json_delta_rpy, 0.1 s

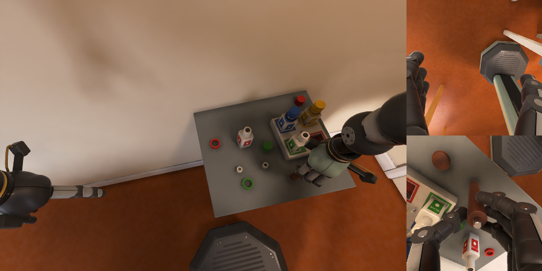R 376 -229 151, 0 1 -100, -67 74 0, 21, tips 0 -17 144, 23 11 144, 0 21 147, -23 12 144. L 411 380 278, 0 0 -100, 0 -100 0, 126, tips 0 76 145, 23 -74 147, 0 -74 147, -23 -74 147. Base. Camera 295 65 707, 41 -4 -91, -22 -97 -6

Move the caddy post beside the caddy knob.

{"right": {"grip": 0.05}}
